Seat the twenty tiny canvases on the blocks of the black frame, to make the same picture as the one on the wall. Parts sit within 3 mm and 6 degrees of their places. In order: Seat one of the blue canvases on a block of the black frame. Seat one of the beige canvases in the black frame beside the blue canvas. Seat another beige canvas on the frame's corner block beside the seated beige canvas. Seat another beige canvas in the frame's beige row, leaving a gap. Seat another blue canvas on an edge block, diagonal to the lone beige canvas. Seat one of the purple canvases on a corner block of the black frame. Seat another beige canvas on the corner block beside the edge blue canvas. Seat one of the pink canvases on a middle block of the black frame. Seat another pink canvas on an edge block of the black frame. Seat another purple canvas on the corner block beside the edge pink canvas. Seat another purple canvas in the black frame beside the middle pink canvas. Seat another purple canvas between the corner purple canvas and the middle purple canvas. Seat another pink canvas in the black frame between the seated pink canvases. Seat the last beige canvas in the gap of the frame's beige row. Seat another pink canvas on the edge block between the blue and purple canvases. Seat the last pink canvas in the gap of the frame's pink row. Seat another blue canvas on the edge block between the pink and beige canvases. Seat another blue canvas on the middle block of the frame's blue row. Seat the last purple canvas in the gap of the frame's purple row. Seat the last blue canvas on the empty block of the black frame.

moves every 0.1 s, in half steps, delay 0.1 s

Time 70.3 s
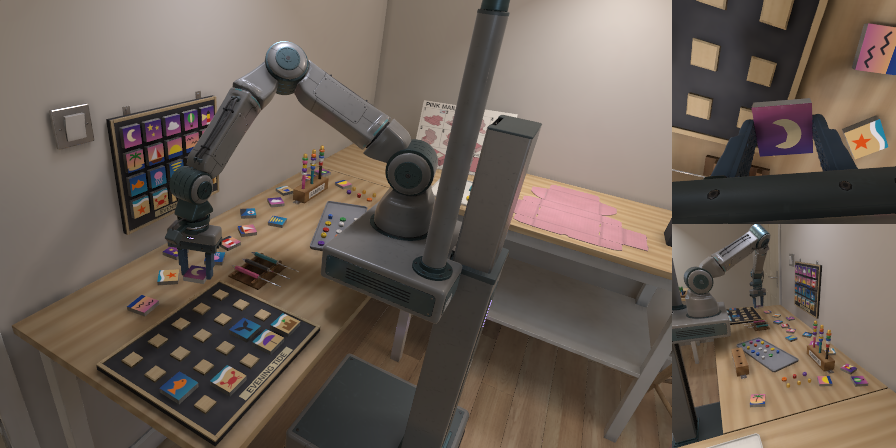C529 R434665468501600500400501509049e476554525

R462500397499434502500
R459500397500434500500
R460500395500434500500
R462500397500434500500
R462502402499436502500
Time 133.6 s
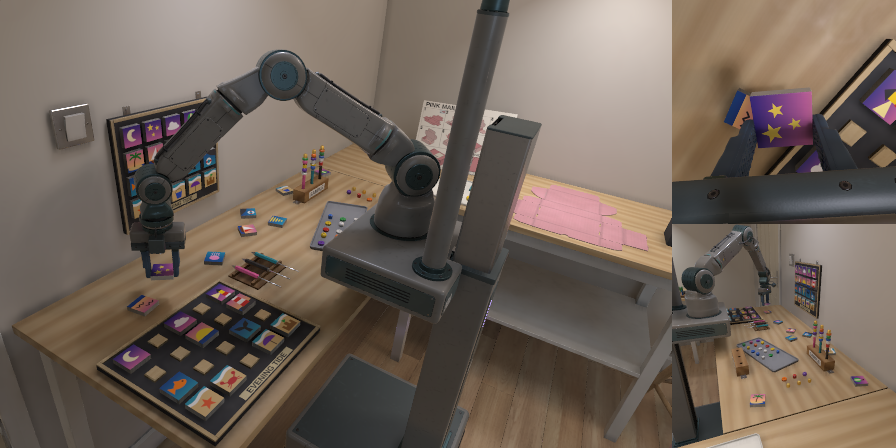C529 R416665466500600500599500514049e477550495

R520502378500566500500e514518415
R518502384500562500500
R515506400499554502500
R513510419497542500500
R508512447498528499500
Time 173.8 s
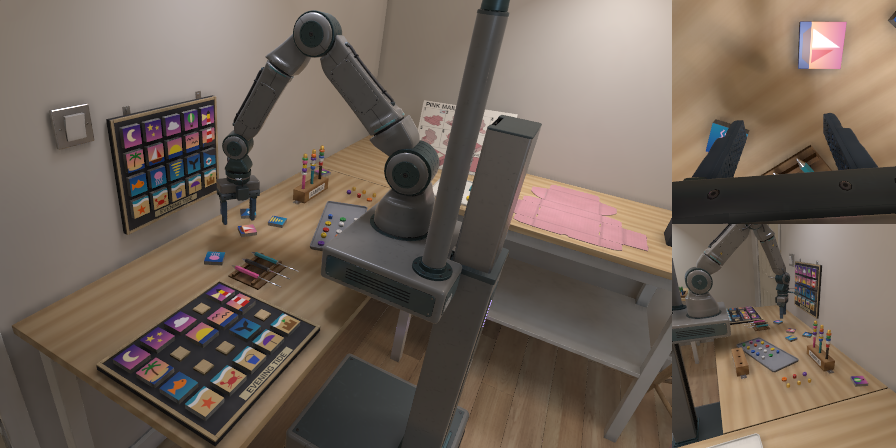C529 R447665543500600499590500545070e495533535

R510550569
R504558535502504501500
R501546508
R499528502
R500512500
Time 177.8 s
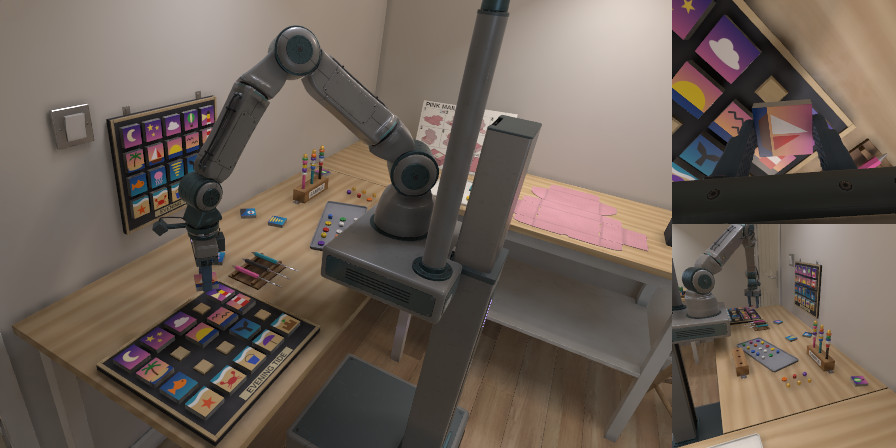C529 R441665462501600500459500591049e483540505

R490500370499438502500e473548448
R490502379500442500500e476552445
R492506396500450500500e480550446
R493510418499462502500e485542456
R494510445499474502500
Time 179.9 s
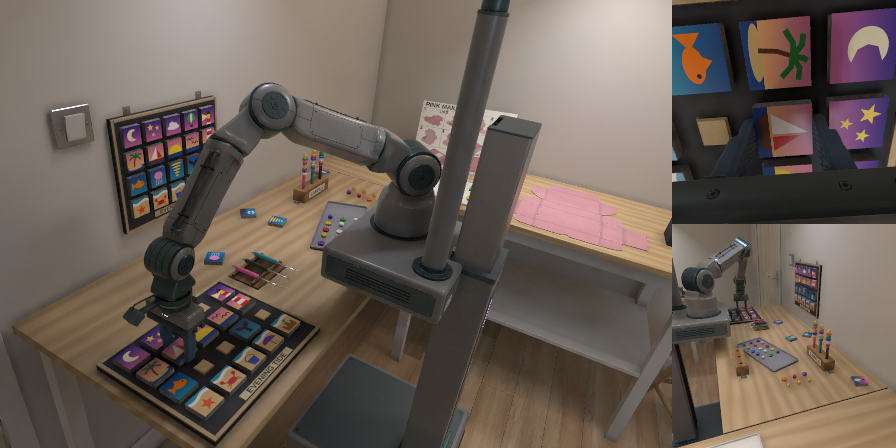C529 R437681424500600500413500549049e472566482

hold
hold
R500500500
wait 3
R500500500500500500510
R500500500500500500506
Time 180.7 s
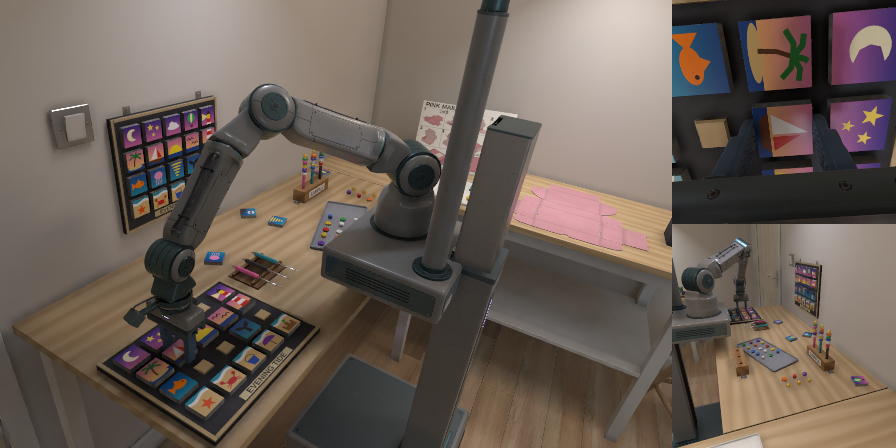C529 R437681424500600500413500549051e472566482

hold
hold
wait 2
R500478500
R502454504
R502430520500502500500
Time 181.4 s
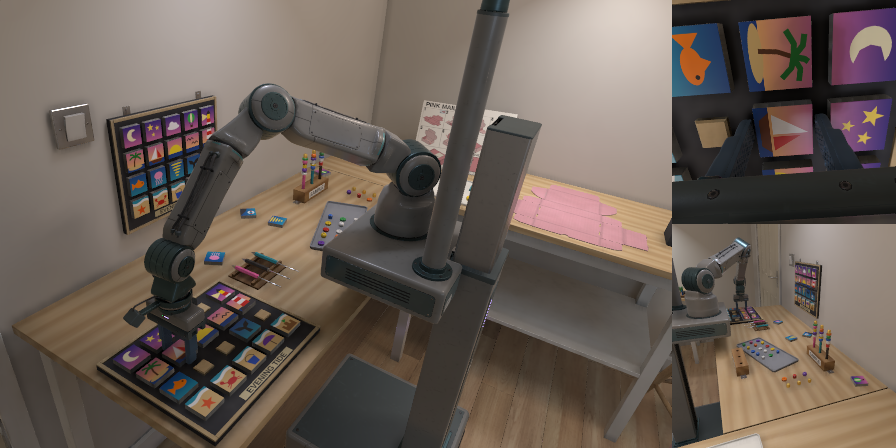C529 R437680424500600500413500549055e472566482

R502422541500506500515
R503442576500512500500
R507470609500516500500
R507492627500518500500
R506498629500518500500
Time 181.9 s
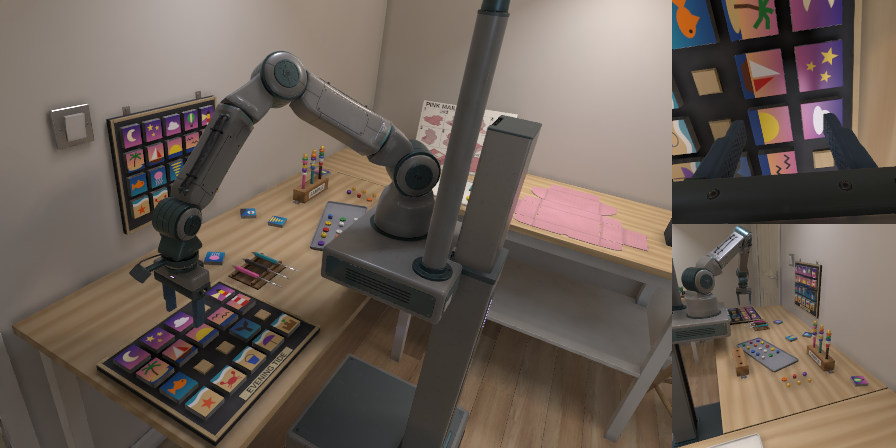C529 R438666438500600500417500556070e477550494

R507500627501518498500e516470580
R506500629501518498500e516474580
R506500629500518500500
R507500627500518500500
R507500627500518500500
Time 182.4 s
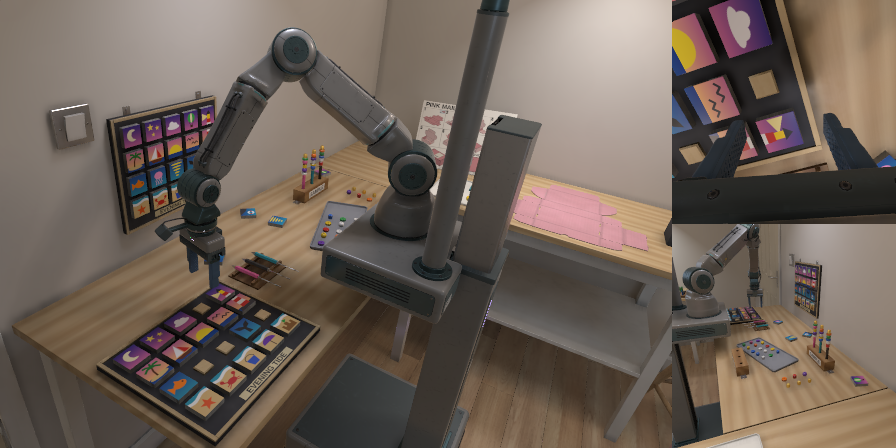C529 R440665472500600500427500569070e482542514

R506500629501518498500
R508500630501518498500
R507500627500518500500
R507500627500518500500
R506500629500518500500
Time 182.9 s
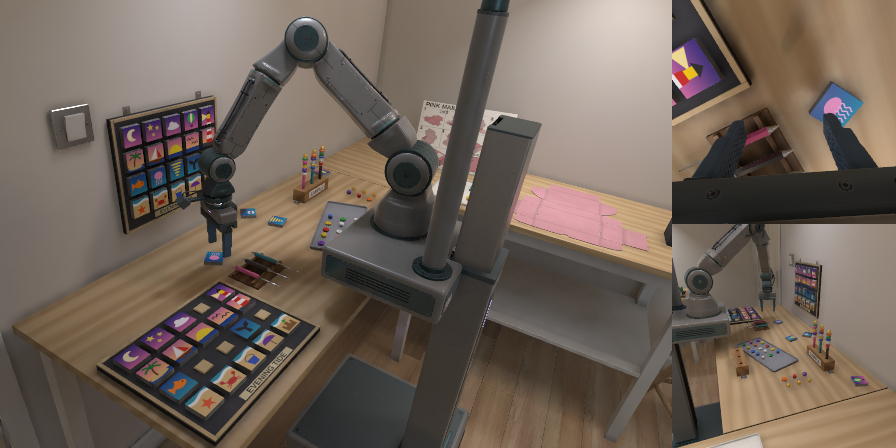C529 R442665505500600500440500580070e489537531

R506500629500518500500
R507500627500520500500e533506570
R507500627500520500500e534510568
R509500628501518498500e532512564
R508500630501518498500e533514560
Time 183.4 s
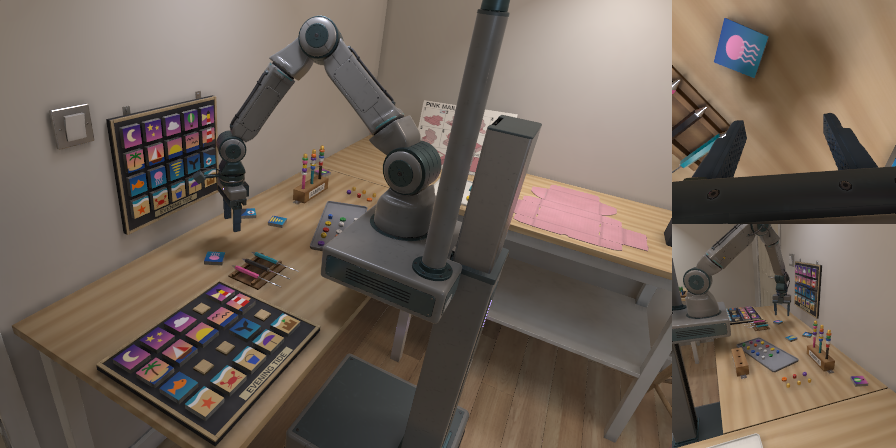C529 R443665538500600499454501589070e498538549

R507500627500518500500e532518558
R507500627500518500500e531520556
R506502626502518501500e528524553
R508516617502518501500
R505532602500514500500
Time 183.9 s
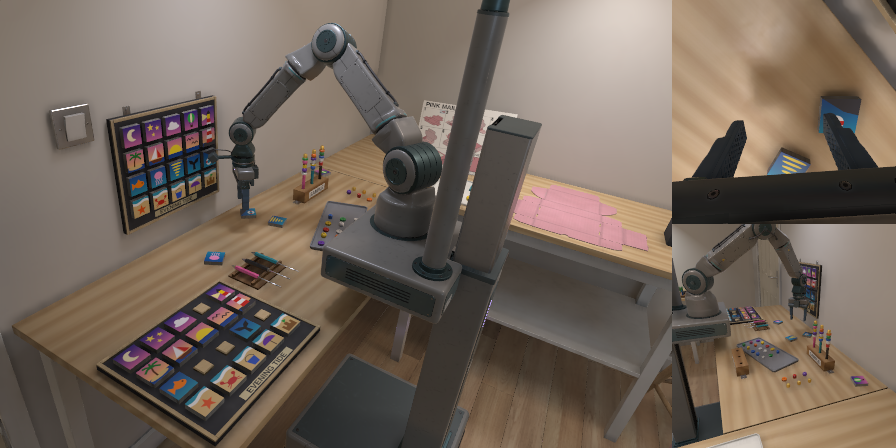C529 R446665571500600499469501595070e506543565

R503548568500510500500
R501558533
R501548508
R502528501
R500512500
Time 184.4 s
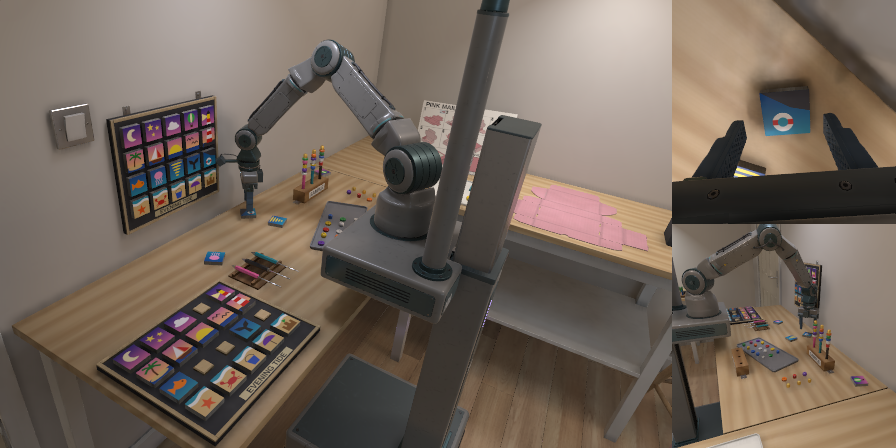C529 R446677587500600499476501597070e505554573

hold
hold
R500498500
hold
hold
R499518502
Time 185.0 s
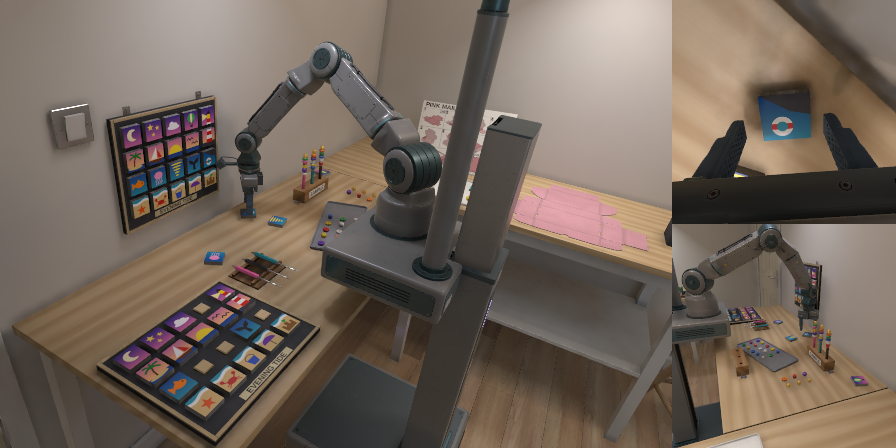C529 R446678587500600500476500597070e505555573

R497534503
R497534500
R499520502
R500508500
R500504500
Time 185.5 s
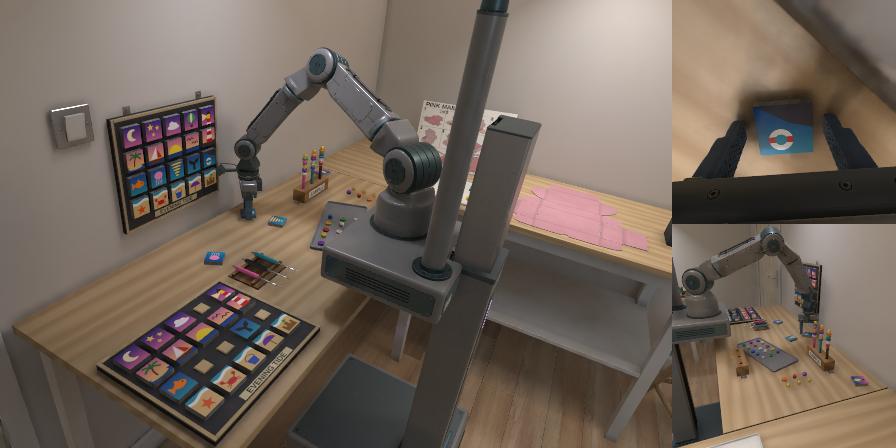C529 R446684587500600500476500597070e503559574

hold
hold
R500500500500500500473
hold
hold
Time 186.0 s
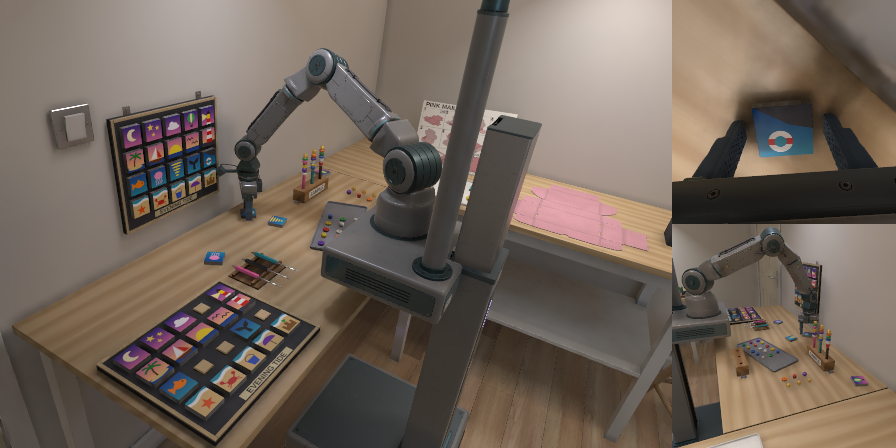C529 R446685587500600500476500597069e502560574

hold
R500496500
R500476500
R501452498
R505424488500502500500
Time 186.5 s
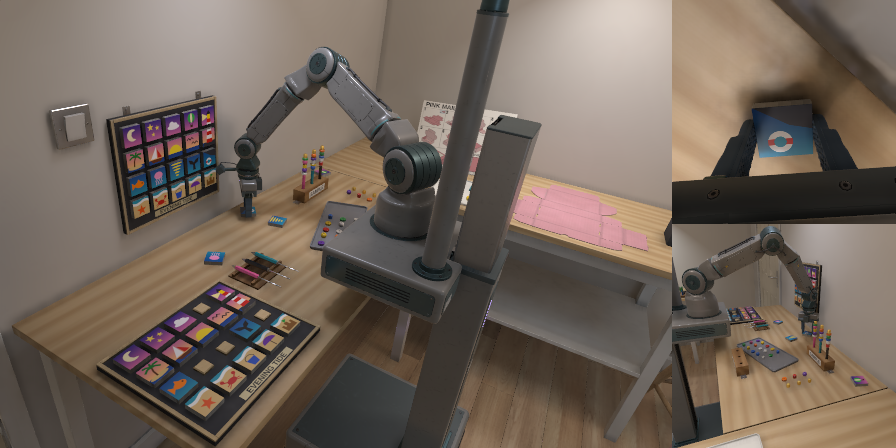C529 R446682587500600500476500597049e503558574

R509412468500506500500
R516428429500512500500
R523458396500516500500
R528484377498520499500e492446438
R530496373498522499500e485456435
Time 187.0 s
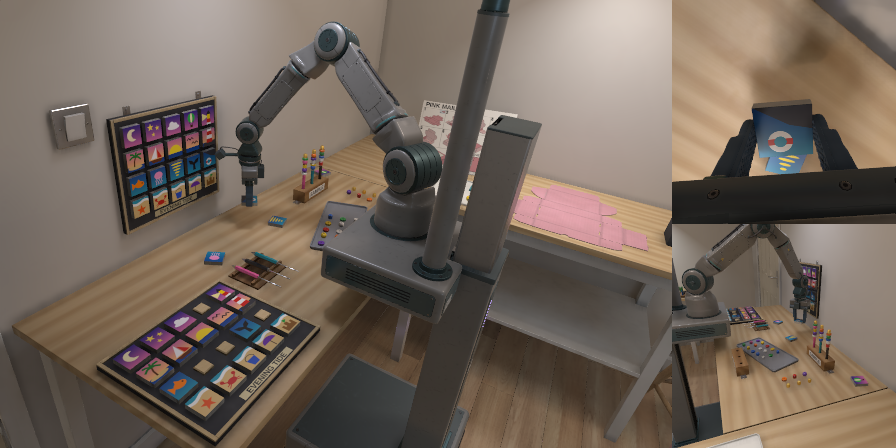C529 R450665571499600500486500599049e507541564

R531500371498522499500e480462428
R529500370500522500500e478466421
R529500370500520500500e479468417
R530500373498520499500
R530500373498522499500
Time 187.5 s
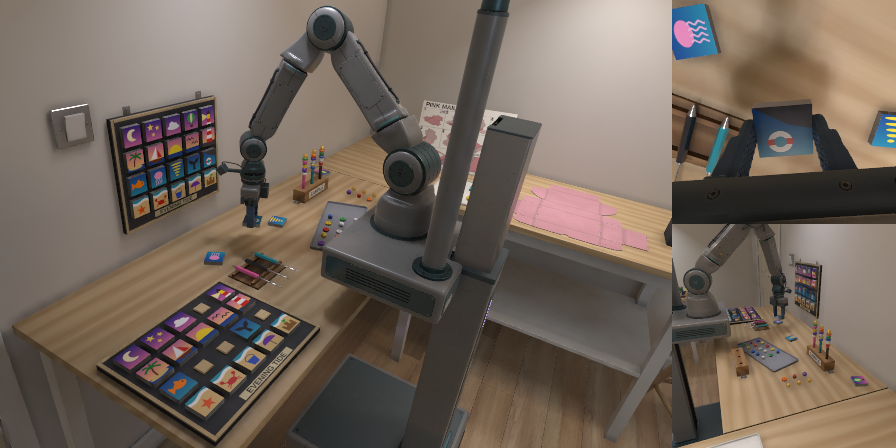C529 R457665537500600500505500600049e502531544

R529500370500522500500
R529500370500522500500
R531498371498522499500
R532500373498522499500
R531500371499522502500
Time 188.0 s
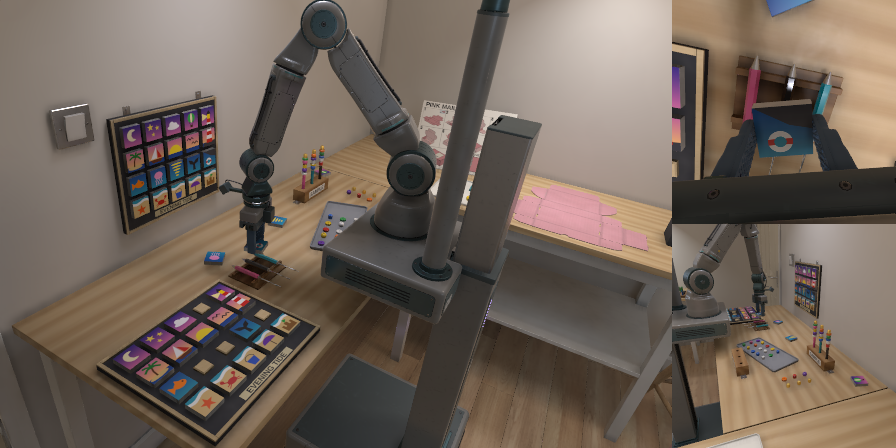C529 R465665504500600500525500597049e498526519

R529500370500522500500
R530500373498520499500
R529502380498520499500
R527504389499518502500
R522508409499514502500
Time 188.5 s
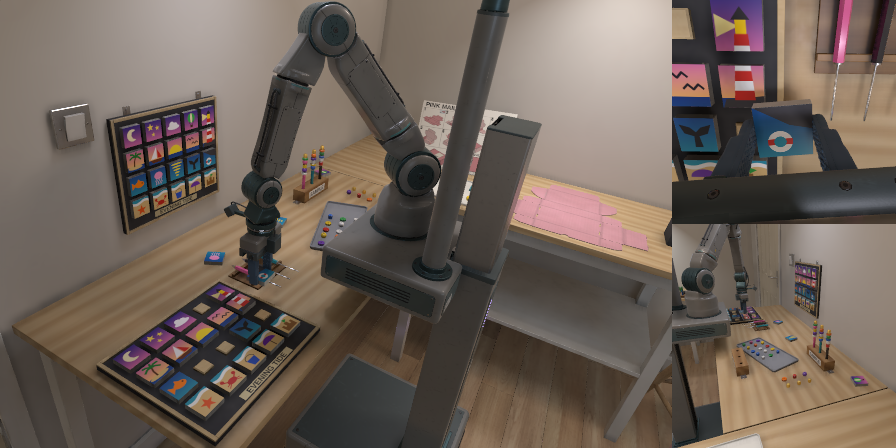C529 R472666472500600500543500590049e499525493

R516512432500512500500
R509510458
R505506475498504499500
R503502490
hold
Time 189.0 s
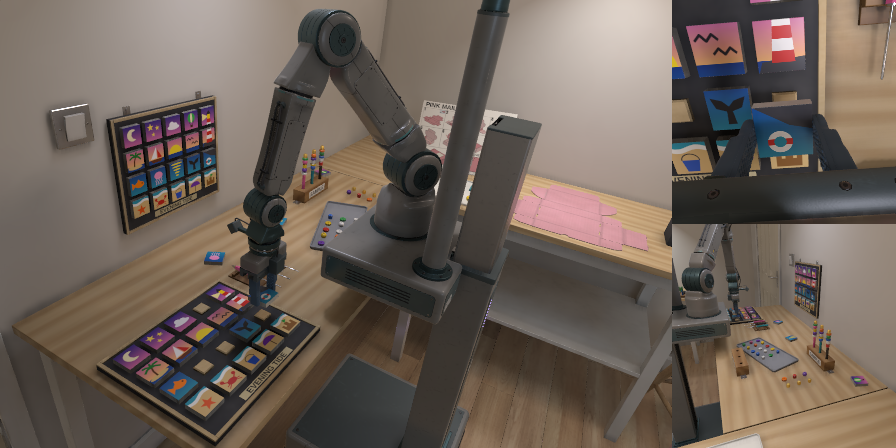C529 R476668458500600500550500587049e501528480

R500500500
hold
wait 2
R499522504
R498544506
R498552506
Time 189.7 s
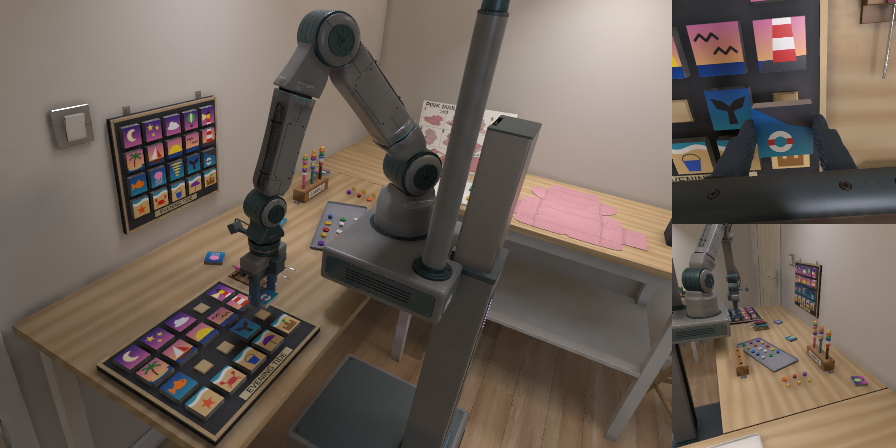C529 R475669458500600499550500587049e500529480

R497544503
R500532500
R500524500
R500518500
R500514500
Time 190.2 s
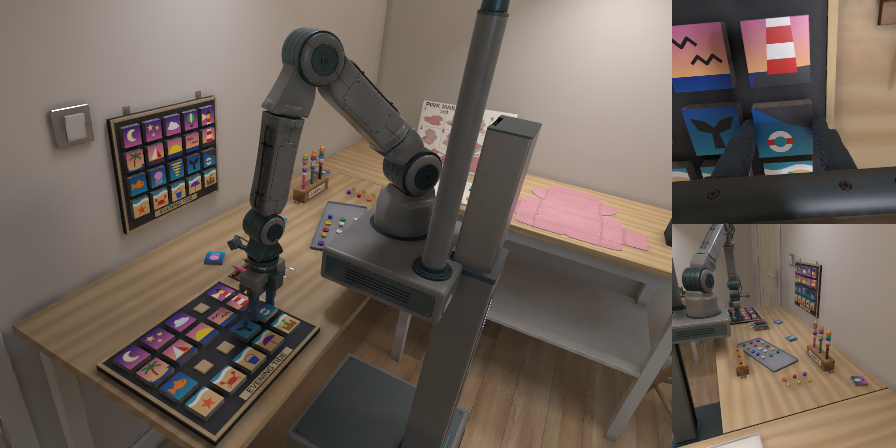C529 R475680459500600500550500587049e494537475

R500508500
hold
hold
R500502500500500500510
R500502500500500500506
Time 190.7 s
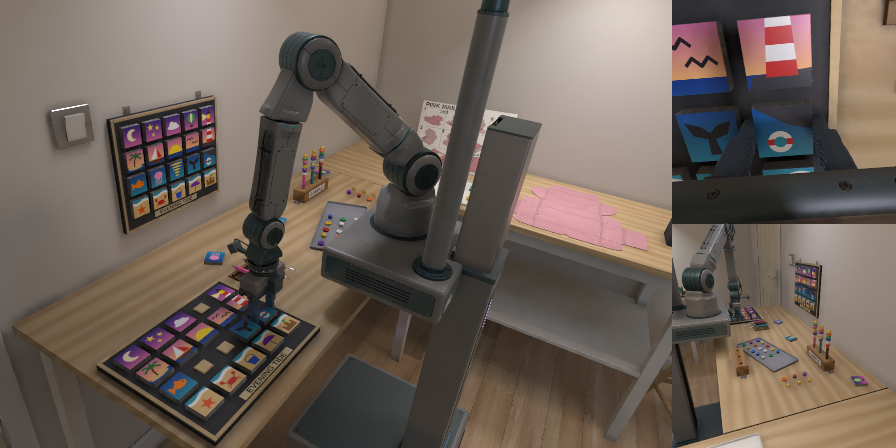C529 R475681459500600500550500587049e493538474

hold
hold
hold
hold
R502478501
R500454503
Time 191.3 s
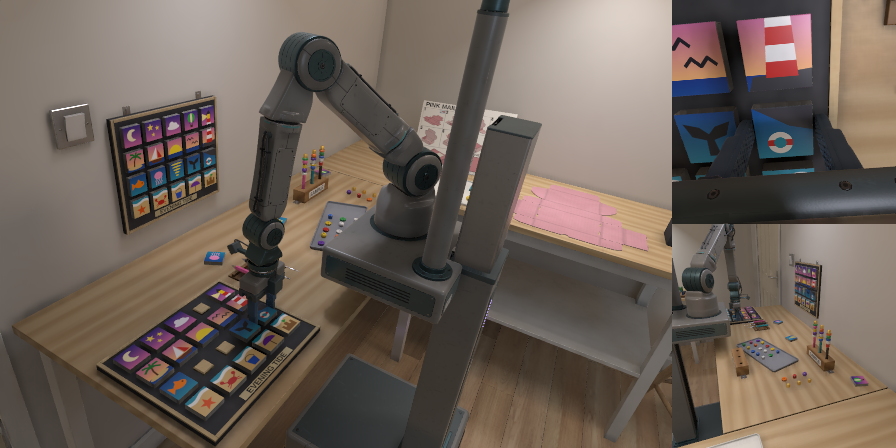C529 R475682459501600500550500587055e493538474

R500430516500498500500
R499422536500498500515
R499440572500496500500
R497470605500492500500
R496490622500490500500e496484588
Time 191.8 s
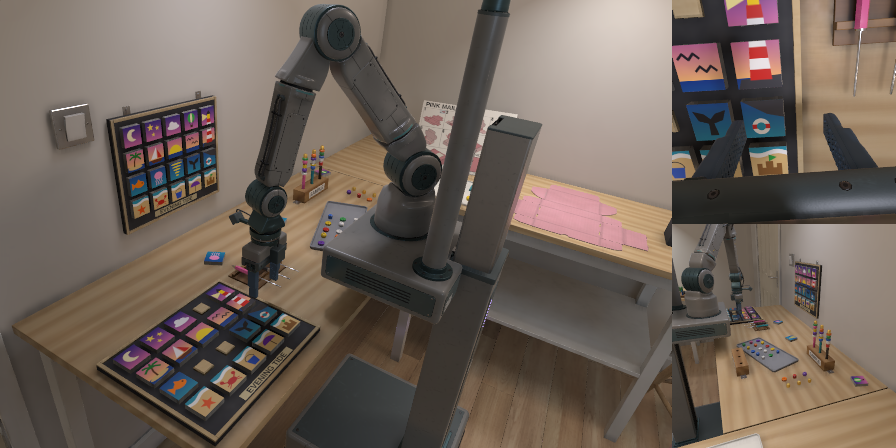C529 R475666469500600500548500588070e501526486

R496498622500492500500e493490589
R496500622500492500500e497494587
R496500622500492500500e500498587
R494500624502492501500e506500589
R497500624503492500500
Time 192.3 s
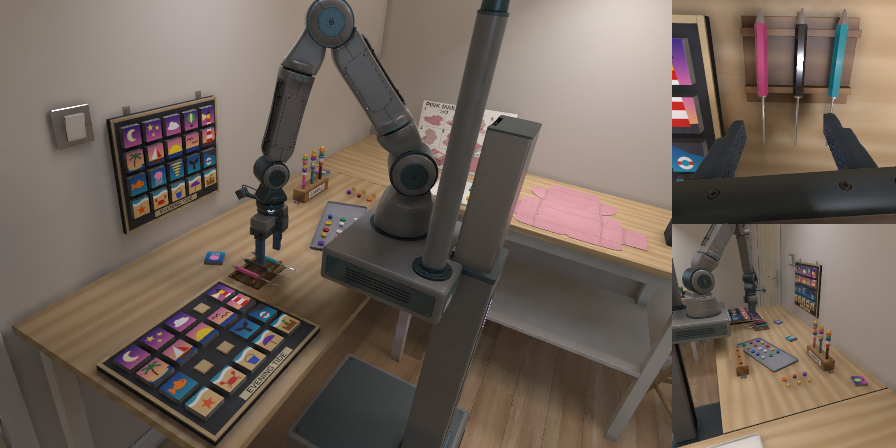C529 R474665501500600499540501591070e500523509

R498500622501490498500
R497500624500492500500
R496500625500492500500
R496500625502492501500
R496500622503492500500
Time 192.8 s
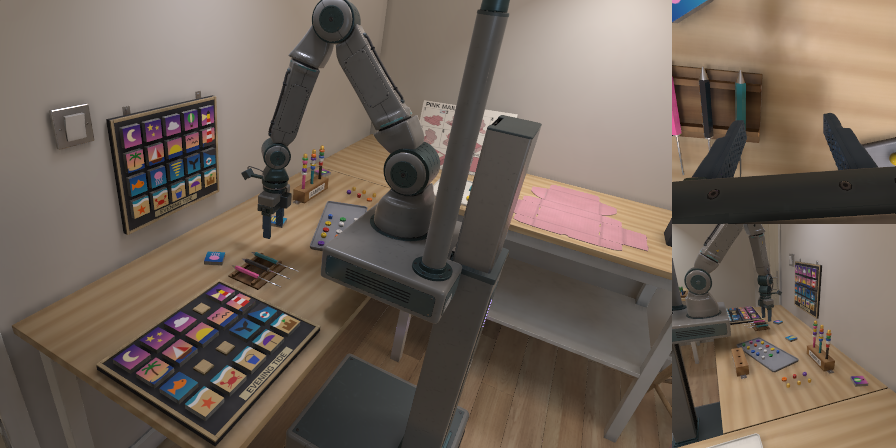C529 R473665533500600499533501594070e505525534

R498500622501492498500
R497500624500492500500
R497502624500492500500
R496516612502492501500
R498532595502492501500
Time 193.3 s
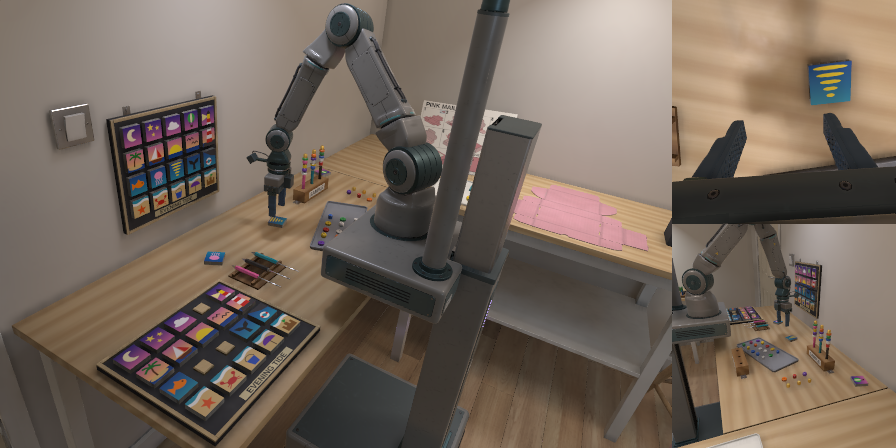C529 R472666565500600499526501597070e514529555

R499550562
R498556533
R498546509
R500528500
hold
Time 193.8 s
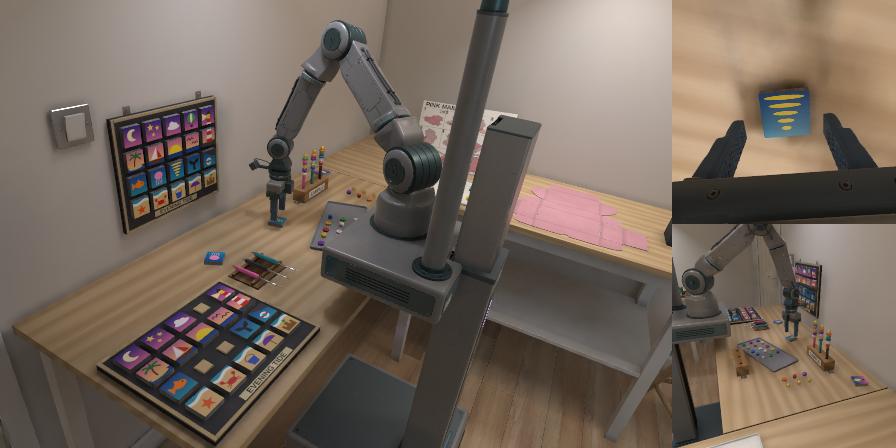C529 R472677576500600500523500597070e511540566

R500502500
hold
hold
R499518502
R497534503
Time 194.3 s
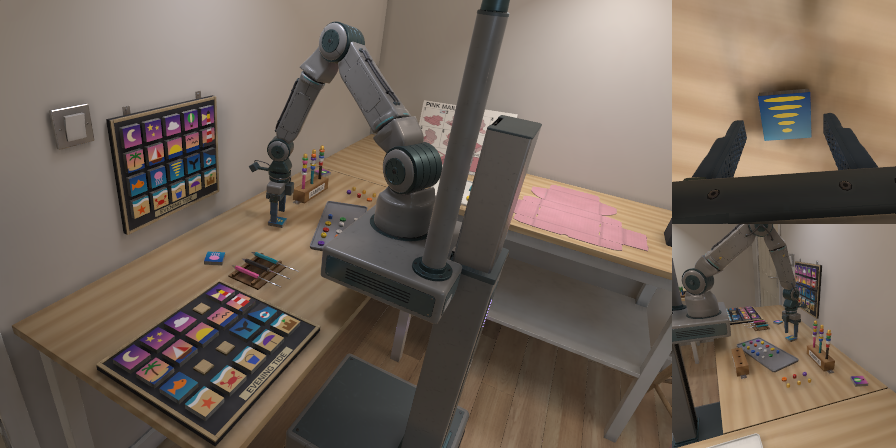C529 R472678576500600500523500597070e510541566

R497534503
R499522502
hold
hold
hold
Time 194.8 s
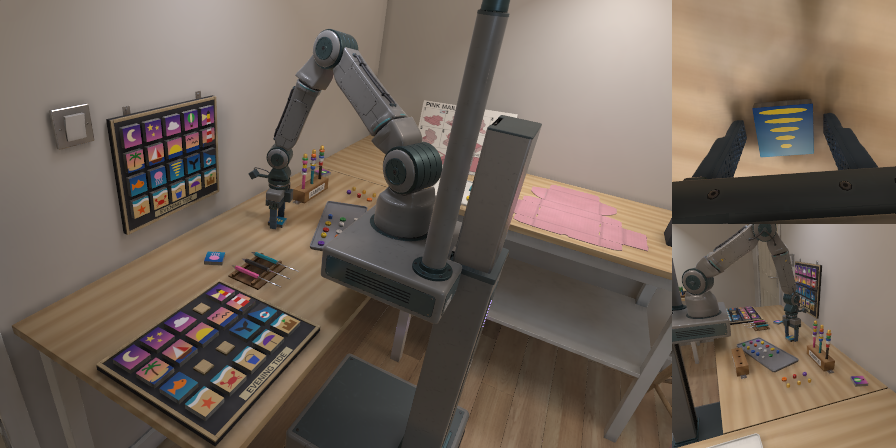C529 R472684577500600500523500597070e507546567

hold
R500500500500500500473
hold
hold
hold
R502488501
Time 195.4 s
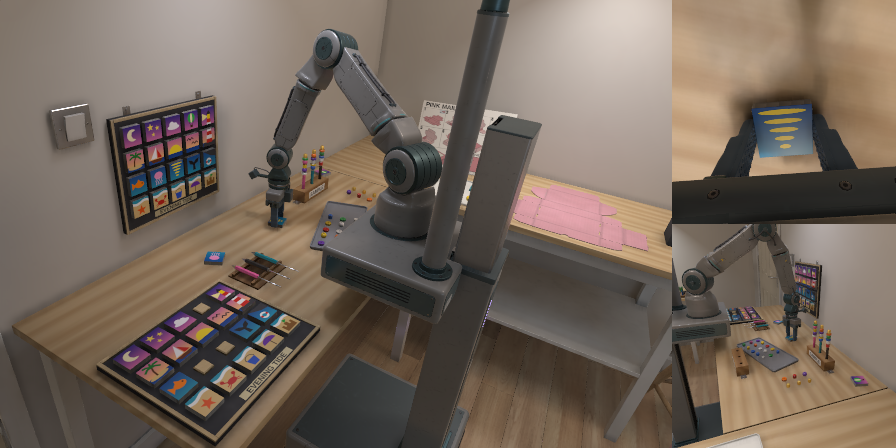C529 R472684577500600500523500597049e507545567

R502466501
R501438493e537458490
R498414477
R496418449498502499500
R491444408498506499500
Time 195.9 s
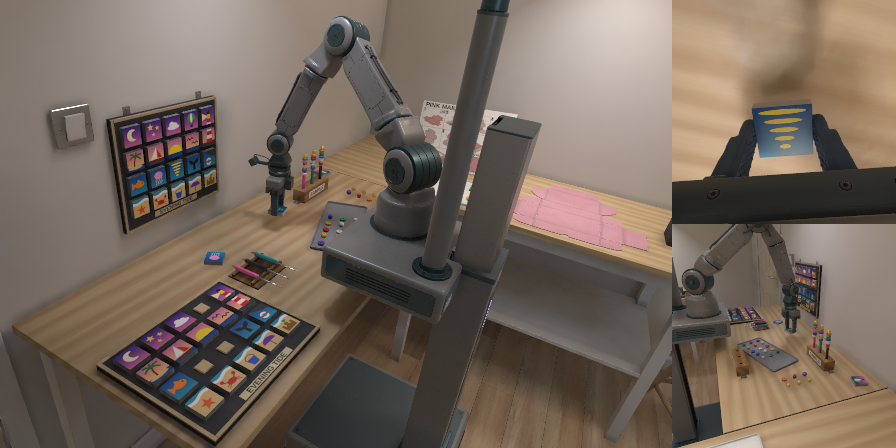C529 R472670574499600500523500597049e513537564

R490474379500508500500
R489490367500506500500
R491498366498506499500
R489502367498508499500
R488500366500508500500
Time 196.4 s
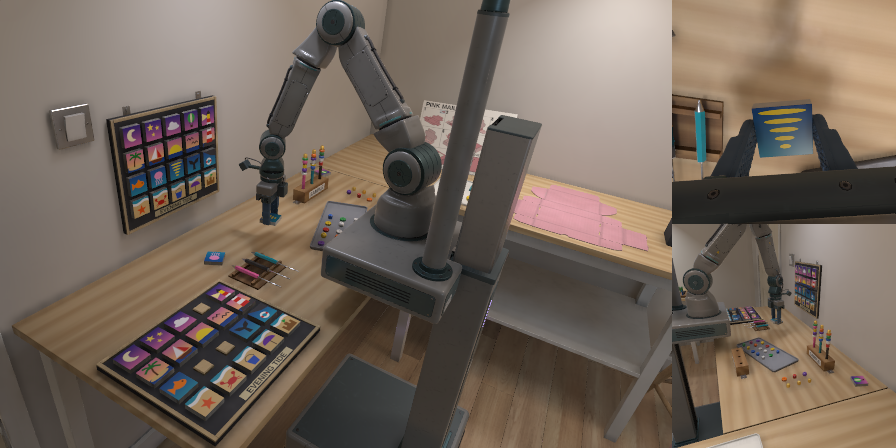C529 R469665543500600500529500596049e508527545

R489500367500508500500
R489500367500508500500
R489500367499508502500
R489500367499506502500e481502418
R491500366498506499500
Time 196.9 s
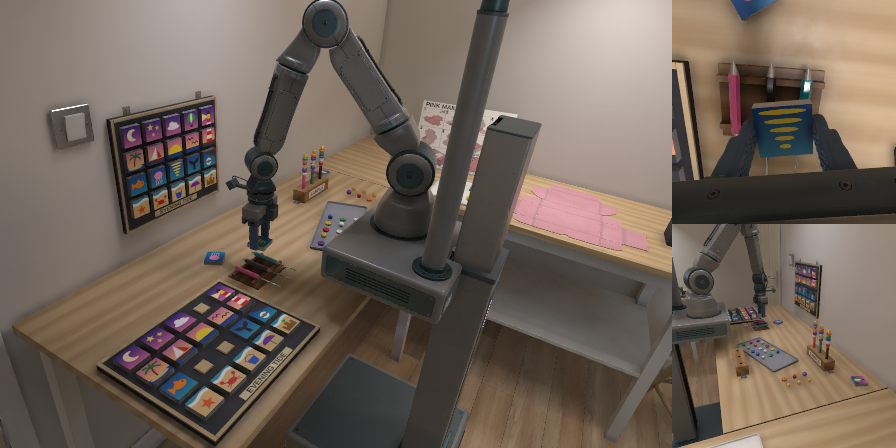C529 R466665508500600500536500593049e499525520

R491500369498508499500
R489500367500508500500
R489500367499506502500
R491500366499506502500
R491500369500508500500
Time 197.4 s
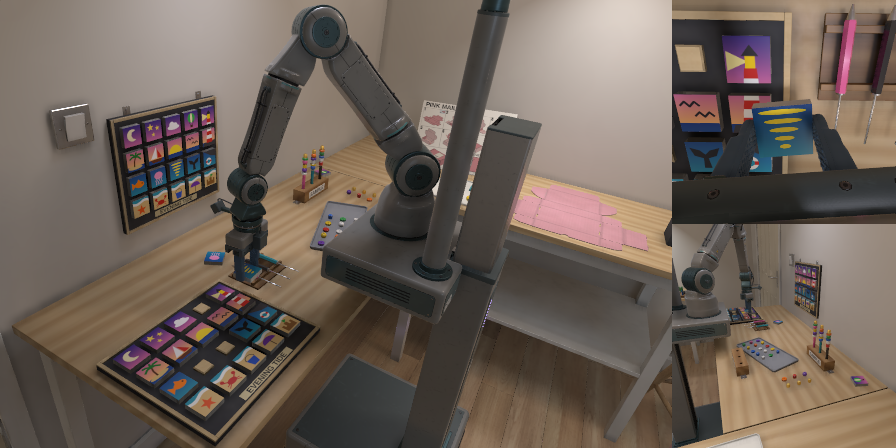C529 R463665474500600500542500591049e496528498

R491498369500508500500
R490500373498508499500
R490502379497506500500
R492506396499506502500
R493510418
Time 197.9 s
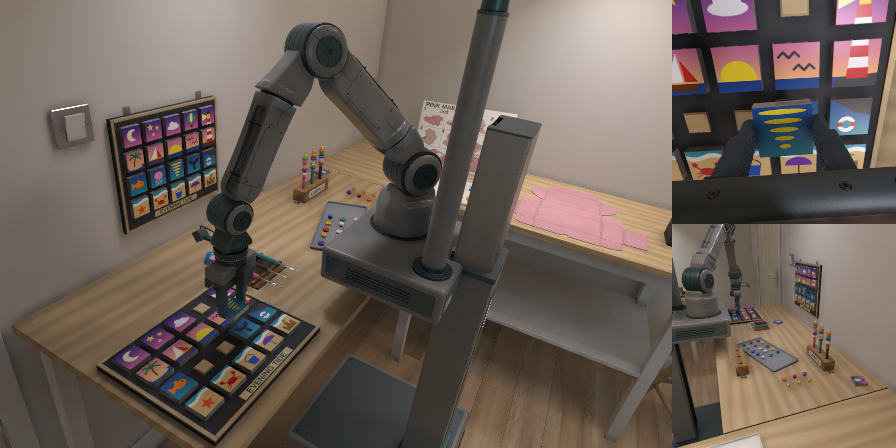C529 R460666441500600500548500588049e495534478

R495510444500504500500
R498508469e493516486
R500504484
R500502494
hold
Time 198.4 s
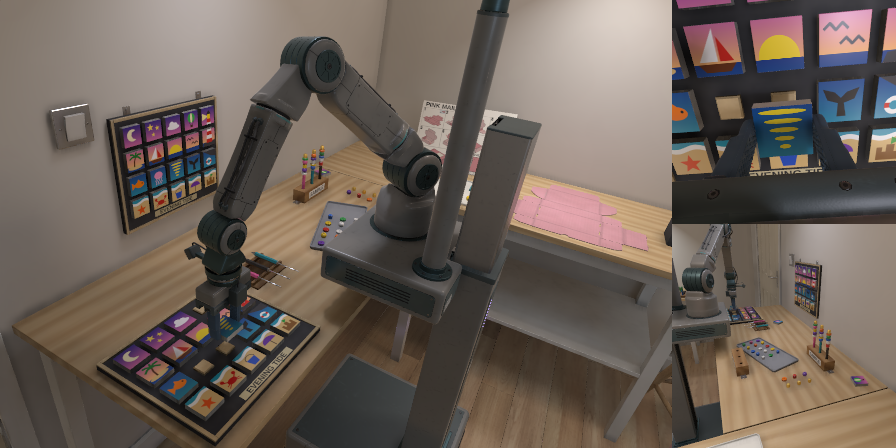C529 R460668430500600500550500587049e494539470

hold
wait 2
R497520503
R495542506
R496552505
R499544502
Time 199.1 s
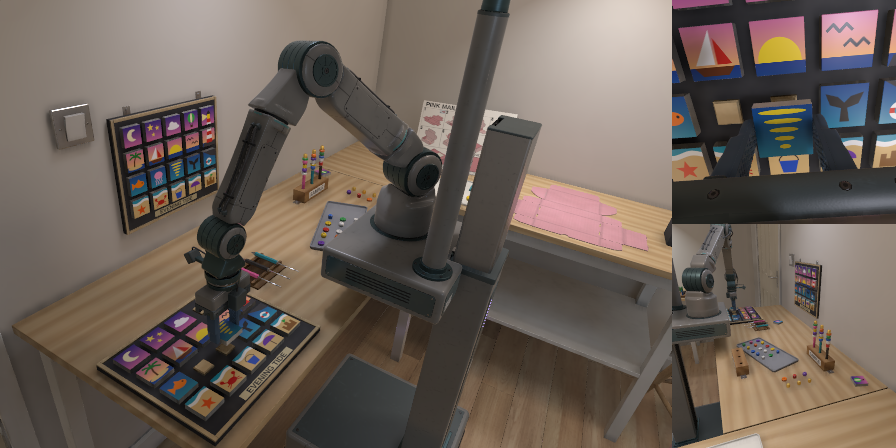C529 R459672430500600500550500587049e493542469

R502534501
R499524502
R500518500
R500514500
hold
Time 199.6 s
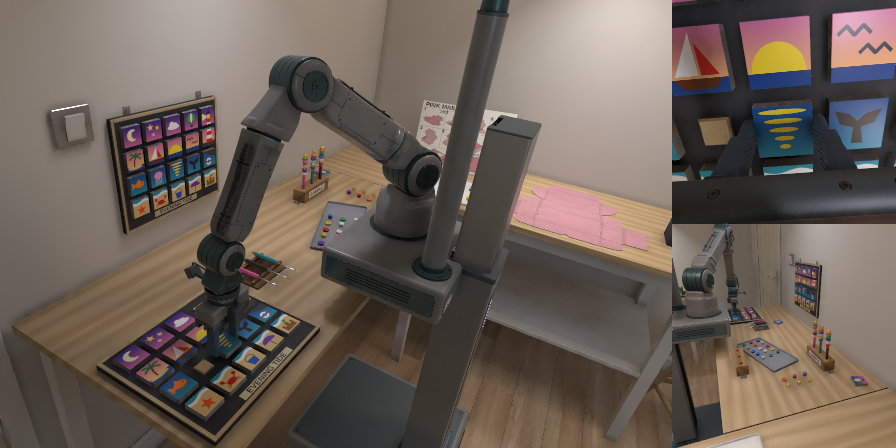C529 R459680431500600500550500587049e490547466

hold
R500500500
hold
R500500500500500500510
R500500500500500500506
hold
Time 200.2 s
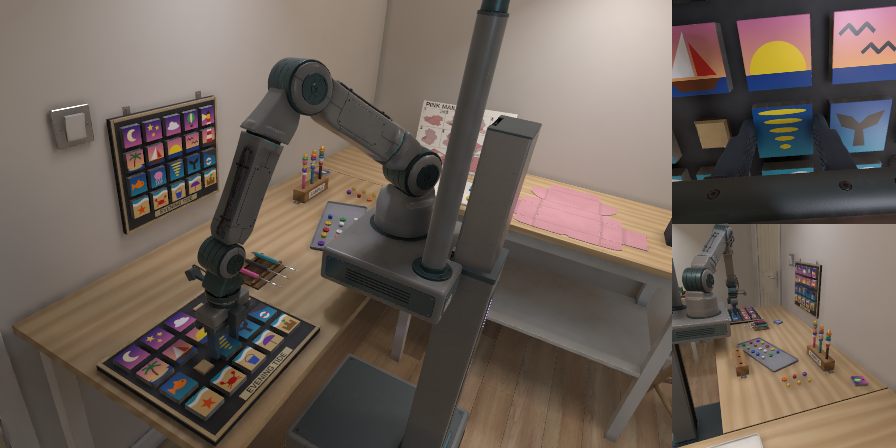C529 R459682431500600500550500587059e489548466

hold
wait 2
R500478500
R502452504
R502424520499500502500
R503414542499502502515
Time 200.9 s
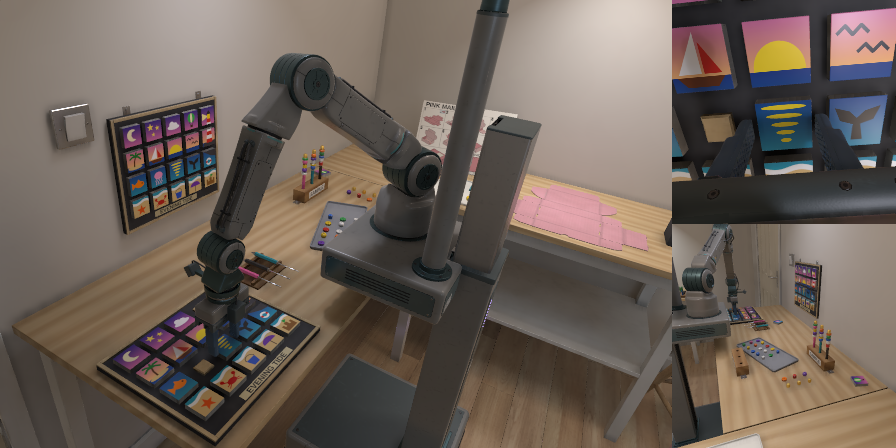C529 R459677431500600500550500587055e491545467

R508430580502502501500
R512454613503502503500
R512472628503504503500
R512476631502504501500
R513478632502504501500
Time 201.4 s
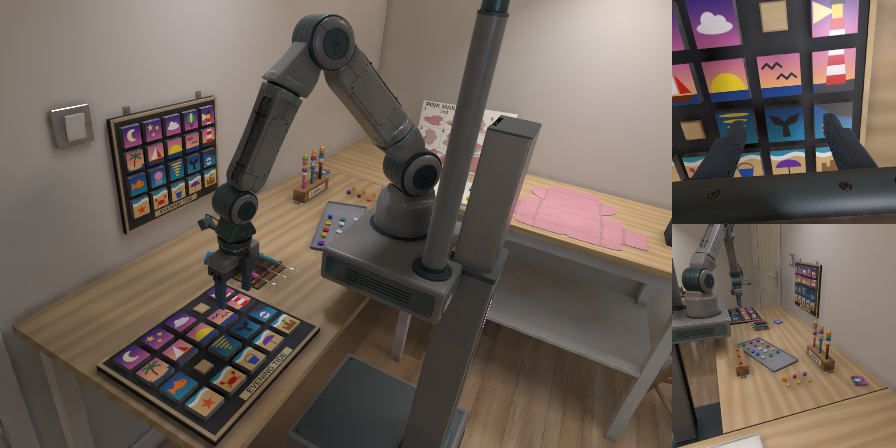C529 R461662452498600501552500586070e499529482

R515478634503504503500
R516478632503504503500e527468573
R515478631503504503500e529470574
R515478631503504503500
R516478632503504503500
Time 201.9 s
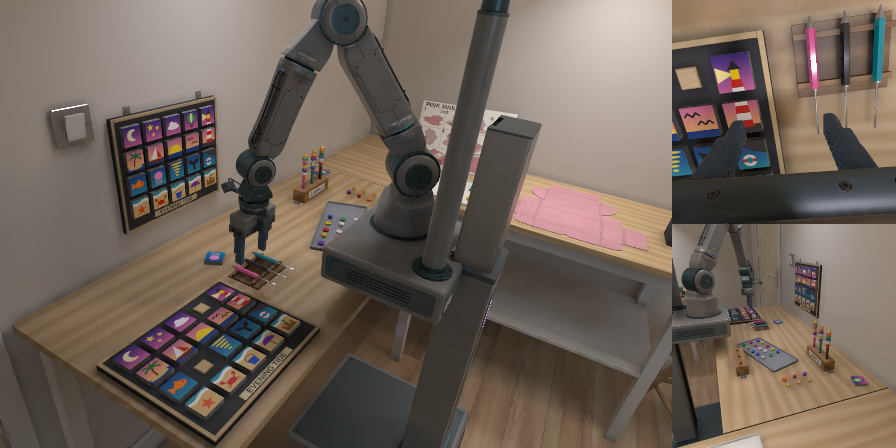C529 R465656487495600502555500584070e506520502

R518478631503504503500
R519478632503504503500
R519478632503504503500
R519478632503504503500
R520478630503504503500
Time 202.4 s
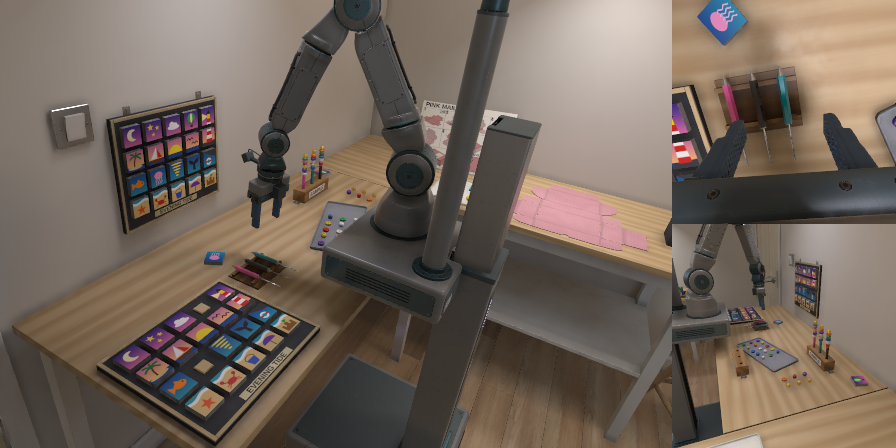C529 R470650521493600504557500582070e516514519

R520478630503504503500
R522478632503504503500
R522478632503504503500
R523478630503504503500
R523478630503504503500
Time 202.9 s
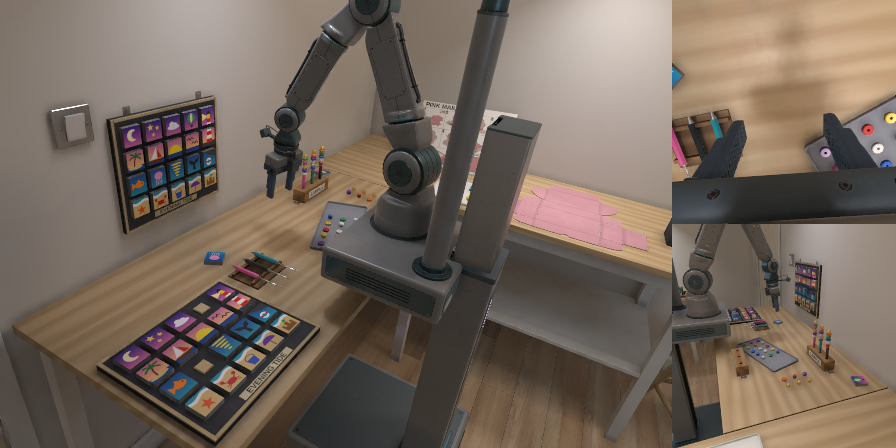C529 R475644555490599506560501580070e526513533

R523478630503504503500
R526478630503504503500e531512553
R529478630503504503500e530514554
R529478630503504503500e527516552
R527480628503504503500e524520552
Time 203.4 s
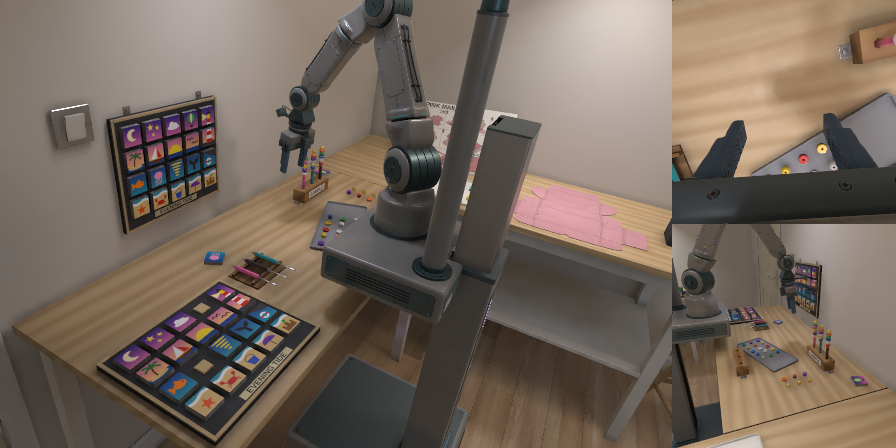C529 R482639588488599509563501578070e535515546

R527480628503504503500
R530484631503504503500
R532488629504504501500
R532492629504504501500
R533494628503504503500
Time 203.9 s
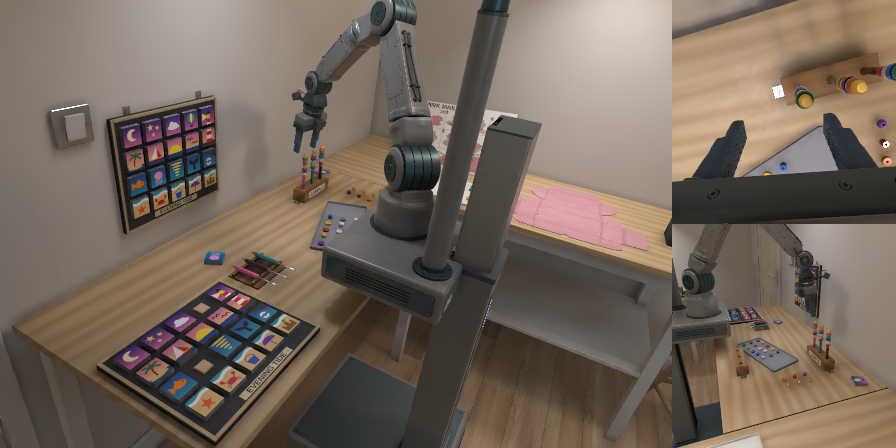C529 R490634622486598511566500576070e540522561

R535494629503504503500
R535496629503504503500
R534508626503504503500
R534526621505504504500
R531558608
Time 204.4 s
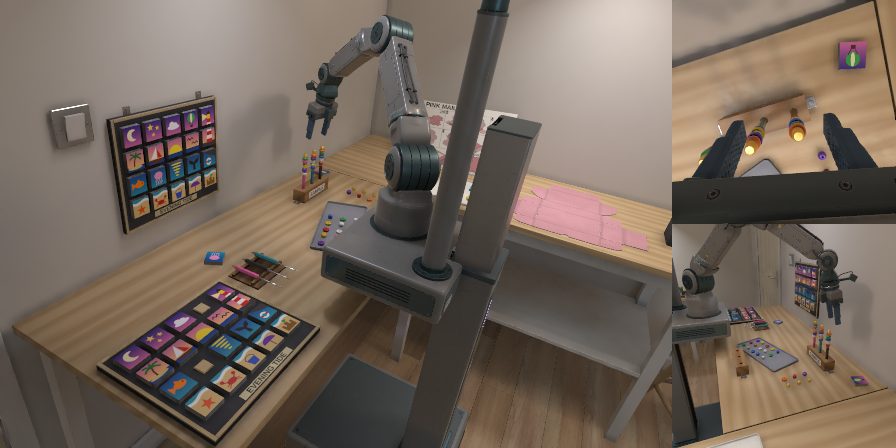C529 R498633656485598513568500573070e544537578

R526584593503502503500
R522602582503504503500
R522606576
R518608562
R514608549503502500500
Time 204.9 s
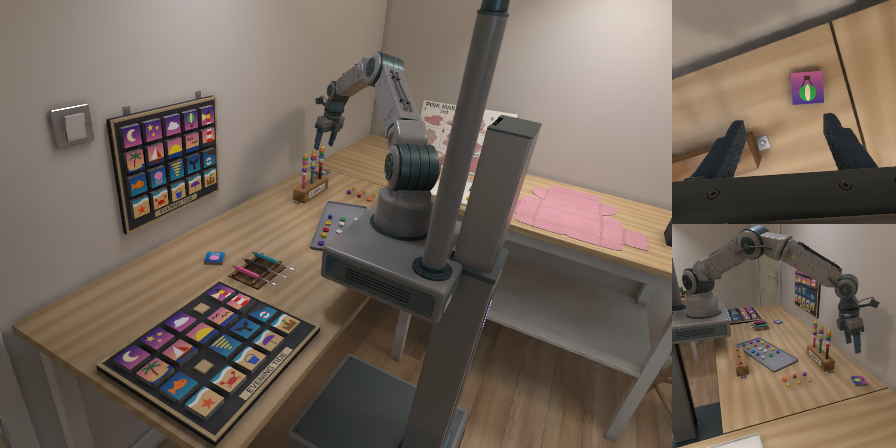C529 R506654680483597515570501572070e544564595

R507596529
R501578514
R499550504502500501500
R499530502
hold
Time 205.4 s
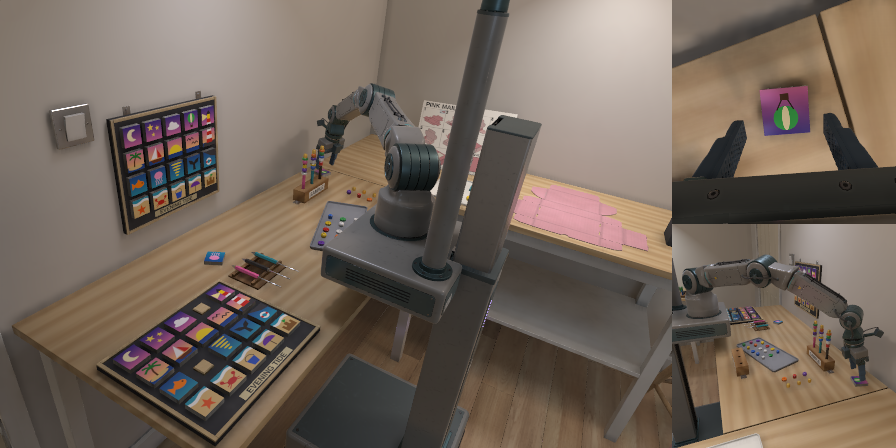C529 R508677687483597516570500571070e543585600

R498504499
hold
hold
R498516506
R494530510
